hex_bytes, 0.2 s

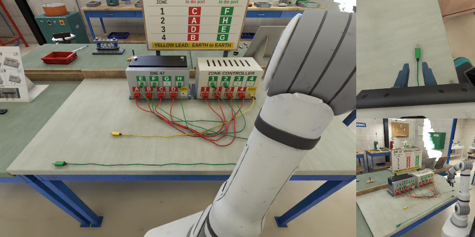R 434 463 433, 41 91 -6, -15 0 -99, 28. Base. Camera 550, 0 68 74, 100 0 0

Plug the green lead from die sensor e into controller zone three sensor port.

88A82D8F77CA7FD8A0BF3800800800
